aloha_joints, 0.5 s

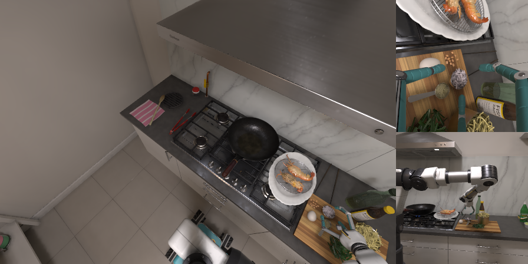R joints 34 98 -64 127 47 -23 98, 534 -425 126, 66 21 -72, 62 -70 36, 78, tips 0 -45 200, 40 23 199, -39 22 199. Torso joints 467. Base. Camera 29 32 1074, 42 34 -84, 63 -78 -1
[0.601, 1.705, -1.112, 2.211, 0.818, -0.408, 1.708, 0.44, 0.000, -0.045, 0.200, 0.040, 0.023, 0.199, -0.039, 0.022, 0.199, 0.467, 0.000, 0.000, 0.000]

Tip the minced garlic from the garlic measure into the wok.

[0.826, 1.743, -1.513, 2.098, 0.316, -0.172, 2.151, 0.45, 0.000, -0.045, 0.200, 0.039, 0.023, 0.200, -0.039, 0.022, 0.200, 0.467, 0.000, 0.000, 0.000]
